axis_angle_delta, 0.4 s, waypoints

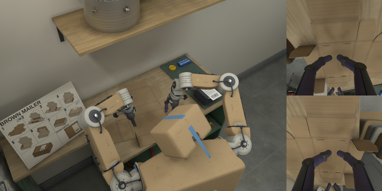R 433 -102 74, 4 22 -98, -100 0 -4, 14, tips 0 -15 146, 0 15 146. L 434 106 75, 4 -21 -98, 100 -1 4, 11, tips 0 15 146, 0 -13 146. Base. Camera -386 334 1269, 62 -22 -75, -32 -95 0

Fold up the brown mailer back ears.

right position: 7.0 -5.8 -2.5; rotation: -0.13 -0.98 -0.16 2.4; gripper: 1.4; index: 0.0 0.1 0.0
left position: 7.0 5.8 -2.5; rotation: 0.17 -0.97 0.20 2.2; gripper: 1.3; thumb: 0.0 0.1 0.0; index: 0.0 -0.1 0.0
base: 0.0 0.0 0.0
